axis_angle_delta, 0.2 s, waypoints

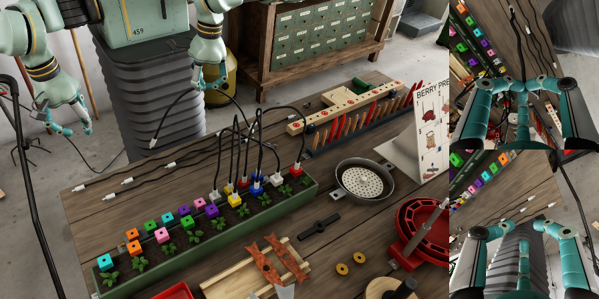R 415 -312 296, 1 13 -99, -88 -47 -7, 38, tips 0 -27 147, 23 14 147, -23 14 146. L 437 14 304, 0 -14 -99, -100 -3 1, 2, tips 0 11 132, 6 -4 132, -5 -6 131. Base. Camera 1109 -311 802, -62 36 -70, 50 86 0

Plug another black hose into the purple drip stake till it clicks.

right position: 0.2 7.0 0.2; rotation: -0.04 0.21 0.98 3.6; gripper: 3.8; thumb: 0.0 -0.1 -0.1; index: 0.0 0.0 0.0; middle: 0.0 0.0 0.0
left position: -0.6 3.8 4.1; rotation: -0.74 0.06 0.67 4.5; gripper: 0.0; thumb: 0.0 -0.7 -0.4; index: -0.7 0.5 -0.6; middle: 0.6 0.6 -0.6
base: 0.0 0.0 0.0
